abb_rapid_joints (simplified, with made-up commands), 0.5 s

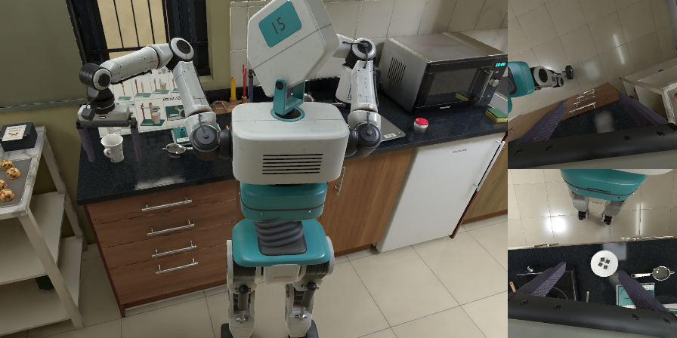R joints 124 10 -90 88 -57 96 -100, 374 15 1182, 1 0 -100, -1 100 0, 128. L joints 125 14 55 118 49 93 36, 55 521 1173, 0 0 -100, 0 100 0, 128. Torso joints 398. Base. Camera -882 189 1850, 78 -8 -62, -8 -100 3
T_ROB_R: MoveAbsJ [124.3,10.0,-90.2,88.4,-56.6,96.0,-100.4], v10, fine, tool0;
T_ROB_R: g_MoveTo 128.0;
T_ROB_L: MoveAbsJ [124.8,14.0,55.1,117.9,48.9,93.3,36.2], v10, fine, tool0;
T_ROB_L: g_MoveTo 128.0;
Set_torso [397.8];
Set_base [0.0,0.0,0.0];

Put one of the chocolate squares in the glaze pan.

T_ROB_R: MoveAbsJ [116.5,7.9,-94.1,95.7,-72.7,82.3,-107.1], v200, fine, tool0;
T_ROB_R: g_MoveTo 61.9;
